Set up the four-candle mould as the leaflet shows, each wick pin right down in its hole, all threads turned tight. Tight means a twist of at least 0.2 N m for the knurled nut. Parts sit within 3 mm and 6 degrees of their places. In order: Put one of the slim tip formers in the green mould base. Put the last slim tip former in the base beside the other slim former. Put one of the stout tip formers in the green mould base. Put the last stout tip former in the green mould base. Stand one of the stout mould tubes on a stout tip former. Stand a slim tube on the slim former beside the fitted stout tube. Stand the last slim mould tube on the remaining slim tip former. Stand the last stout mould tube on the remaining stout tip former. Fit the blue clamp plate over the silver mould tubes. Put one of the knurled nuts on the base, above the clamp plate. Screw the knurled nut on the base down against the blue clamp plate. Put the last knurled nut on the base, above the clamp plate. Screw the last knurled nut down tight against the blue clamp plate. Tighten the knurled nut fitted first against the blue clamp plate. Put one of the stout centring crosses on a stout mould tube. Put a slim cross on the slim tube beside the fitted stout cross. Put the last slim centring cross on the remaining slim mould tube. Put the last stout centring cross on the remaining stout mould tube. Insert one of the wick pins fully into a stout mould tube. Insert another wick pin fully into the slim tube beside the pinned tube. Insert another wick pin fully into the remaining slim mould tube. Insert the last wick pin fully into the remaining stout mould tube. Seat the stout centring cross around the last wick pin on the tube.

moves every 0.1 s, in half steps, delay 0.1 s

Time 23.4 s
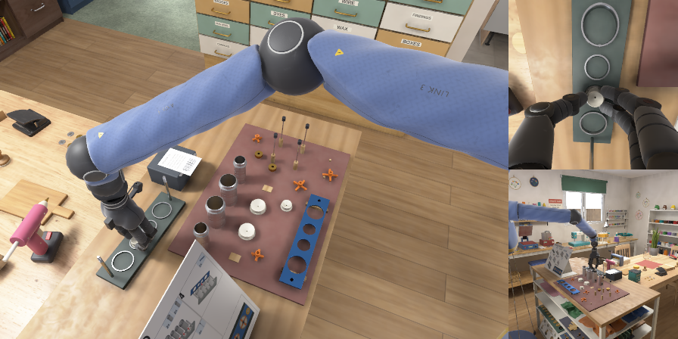C551 R424717366500600500590500457021t500479676i515522677m485522678e521578372

Rt500502500i500498500m500498500
Rt500499500i500501500m500501500
Rt500498500i500502500m500502500
Rt500497500i500504500m500504500
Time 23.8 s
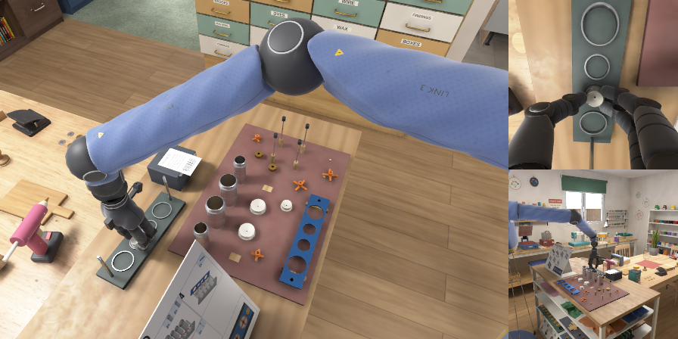C551 R424717366500600500590500457023t500477677i515523678m485523678e521578372

Rt500496500i500505500m500505500
Rt500491500i500510500m500510500
Rm500509500
Ri500504500m500504500
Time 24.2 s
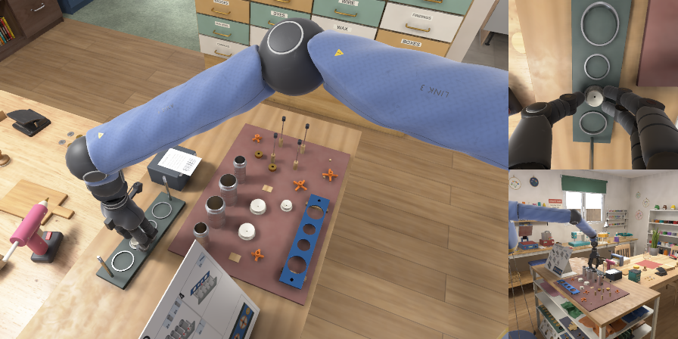C551 R424717366501600500590500457037t500470677i515530678m485530678e521578372

hold
Rt500499500
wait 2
R501478498t500498500i500501500m500501500
R502456497
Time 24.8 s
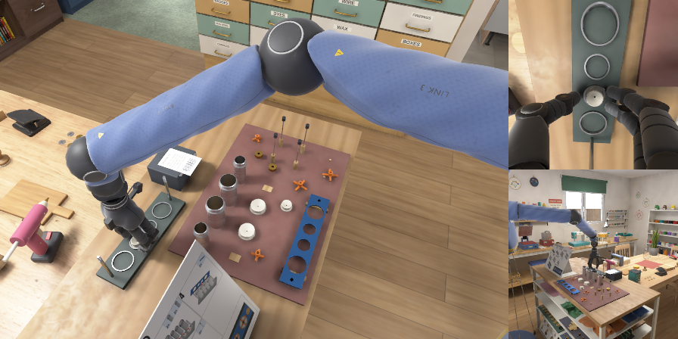C551 R425717366501600500590500457043t500467677i515532678m485533678e521577373

R510430500
R522414504
R543410510
R564414515
